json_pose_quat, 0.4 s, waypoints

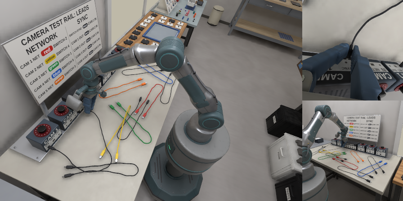R 668 -73 47, 12 21 -97, 35 90 24, 11. Base. Camera 483 512 842, -16 -65 -74, -98 5 17
{"arm": {"position": [0.668, -0.073, 0.047], "rotation": [0.040, 0.186, 0.975, 0.117], "gripper": 0.011}, "base": [0.000, 0.000, 0.000]}

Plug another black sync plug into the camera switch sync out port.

{"arm": {"position": [0.672, -0.073, 0.046], "rotation": [0.037, 0.186, 0.975, 0.118], "gripper": 0.000}}
